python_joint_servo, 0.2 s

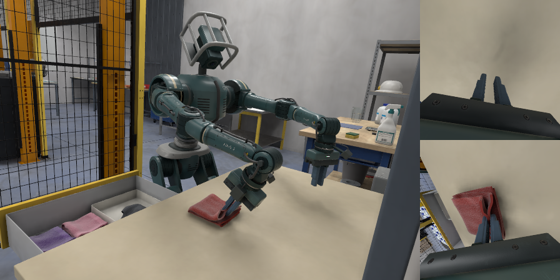R joints 79 16 -85 26 83 -111 -92, 542 -288 187, -49 -10 -87, 85 18 -50, 5. L joints 86 4 -89 36 -93 88 -169, 623 89 224, -1 0 -100, -35 -94 0, 18. Torso joints 377. Base. Camera 1024 -820 568, -72 65 -24, 66 75 8
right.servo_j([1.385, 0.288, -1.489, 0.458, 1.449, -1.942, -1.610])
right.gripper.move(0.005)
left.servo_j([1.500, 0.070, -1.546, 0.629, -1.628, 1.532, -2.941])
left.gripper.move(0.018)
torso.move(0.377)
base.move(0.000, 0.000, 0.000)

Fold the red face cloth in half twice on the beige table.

right.servo_j([1.384, 0.305, -1.480, 0.488, 1.452, -1.930, -1.599])
right.gripper.move(0.017)
